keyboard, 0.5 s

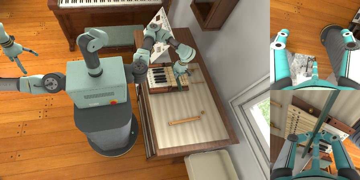R 355 919 624, 2 100 0, -100 2 -6, 4, tips 0 -14 146, 8 5 143, -1 6 144. L -651 782 599, 0 100 0, 64 0 77, 142, tips 0 82 147, 71 -41 147, -71 -41 147. Base. Camera 1082, 4 88 47, 100 -5 0

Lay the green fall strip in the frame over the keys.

R> a35 f35 w38 e1 z18 L> a1
